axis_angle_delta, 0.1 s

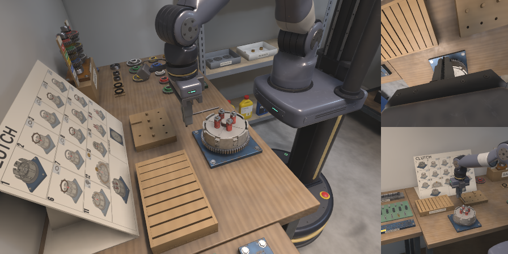R 523 183 1003, 1 1 -100, 2 -100 -1, 4. Base. Camera 635 631 1344, -20 -75 -63, -95 31 -8

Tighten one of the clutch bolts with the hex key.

position: -1.5 0.0 0.9; rotation: -0.01 0.00 1.00 22.9; gripper: 0.0
base: 0.0 0.0 0.0
